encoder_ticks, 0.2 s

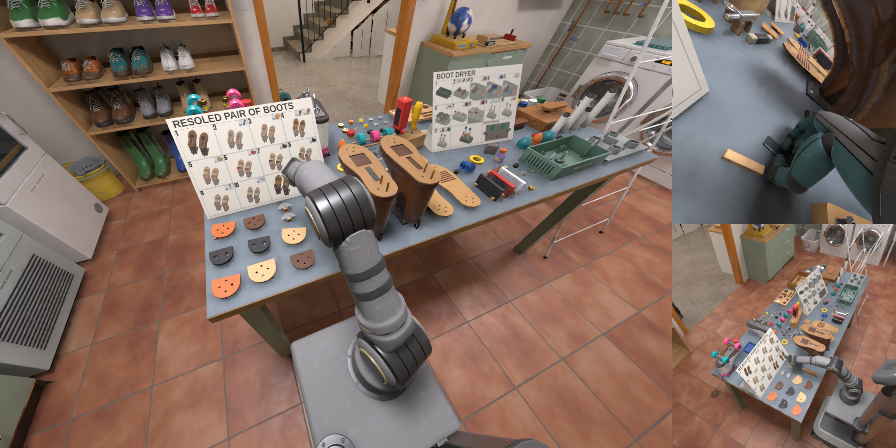R joints -17 31 -15 90 -29 71 122, 501 -62 -3, 6 -1 -100, -25 -97 -1, 4, tips 14 27 90, 15 50 91, 5 37 58. Torso joints 384. Base. Head -22 50. Camera 11 130 552, 60 -24 -77, -37 -93 0
1852,2404,1878,3074,1714,2861,3435,4,14,27,90,15,50,91,5,37,58,384,0,0,2048,1799,2617

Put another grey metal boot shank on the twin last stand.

1841,2369,1879,3044,1717,2923,3411,0,15,30,89,16,46,90,5,37,55,384,0,0,2048,1799,2616
